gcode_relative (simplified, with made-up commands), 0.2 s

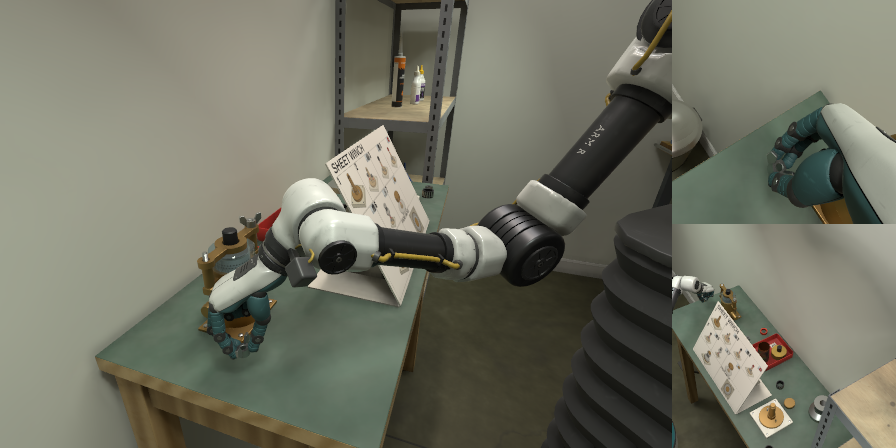R 563 -330 55, 0 0 -100, 96 -30 0, 9, tips 14 36 125, 24 60 126, 7 60 125, -10 40 61, -21 40 55. Base. Camera 607 100 434, -36 -83 -41, -92 40 1

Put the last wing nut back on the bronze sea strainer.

G91 G1 X1.7 Y-7.5 Z47.8 A0.0 B0.0 C0.0 S0.0
M100 (middle) -0.7 -0.9 -1.1
M100 (ring) 0.0 0.0 -0.9
M100 (little) -0.6 -0.2 -1.8
